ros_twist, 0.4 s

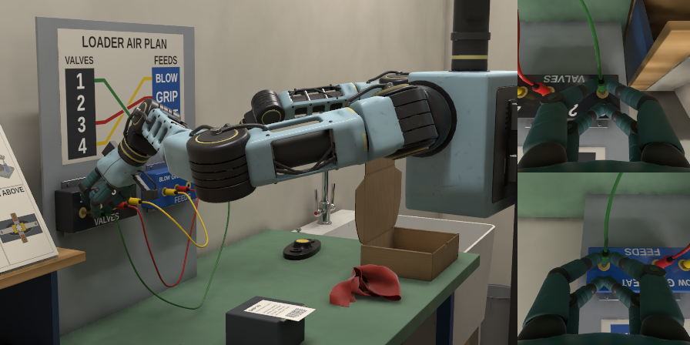R 709 -116 1170, 68 8 -73, -13 99 0, 7, tips 19 -9 130, 19 14 131, -19 6 130, -19 -5 130. L 667 297 1170, 68 6 -73, -9 100 0, 7, tips 18 9 130, 19 -15 130, -19 -5 130, -19 6 130. Base. Camera -412 1306 1444, 56 -81 -15, -82 -57 0

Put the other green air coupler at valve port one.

right_twist: {linear: {x: -0.001, y: -0.001, z: 0.000}, angular: {x: 0.00, y: 0.00, z: 0.00}}
right_gripper: {position: 0.000}
right_thumb: {thumb_x: 0.001, thumb_y: 0.016, thumb_z: -0.012}
right_index: {index_x: 0.000, index_y: -0.027, index_z: -0.017}
right_middle: {middle_x: 0.000, middle_y: -0.025, middle_z: -0.020}
right_ring: {ring_x: 0.000, ring_y: 0.028, ring_z: -0.020}
left_twist: {linear: {x: 0.000, y: -0.003, z: 0.001}, angular: {x: 0.00, y: 0.00, z: 0.00}}
left_gripper: {position: 0.000}
left_thumb: {thumb_x: 0.000, thumb_y: -0.020, thumb_z: -0.012}
left_index: {index_x: 0.000, index_y: 0.025, index_z: -0.018}
left_middle: {middle_x: 0.000, middle_y: 0.025, middle_z: -0.020}
left_ring: {ring_x: 0.000, ring_y: -0.025, ring_z: -0.018}
cmd_vel: {linear: {x: 0.000, y: 0.000}, angular: {z: 0.000}}
